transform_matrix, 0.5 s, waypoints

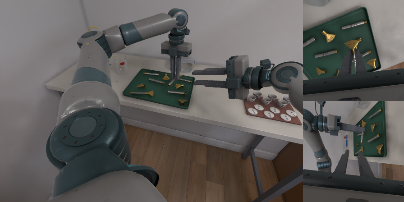R 475 432 166, -31 87 -38, 13 -36 -93, 30. L 500 598 71, 3 -9 -100, 52 -85 9, 12. Camera 94 79 469, 35 67 -65, 89 -46 0
right matrix: 0.943 0.125 -0.308 0.475 0.333 -0.357 0.873 0.432 -0.001 -0.926 -0.378 0.166; gripper: 0.030
left matrix: 0.856 0.517 0.031 0.500 0.517 -0.851 -0.089 0.598 -0.019 0.093 -0.996 0.071; gripper: 0.012

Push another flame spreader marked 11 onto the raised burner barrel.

right matrix: 0.942 0.124 -0.311 0.474 0.335 -0.356 0.872 0.431 -0.002 -0.926 -0.377 0.165
left matrix: 0.823 0.567 0.001 0.493 0.567 -0.823 -0.001 0.628 0.000 0.002 -1.000 0.021; gripper: 0.000
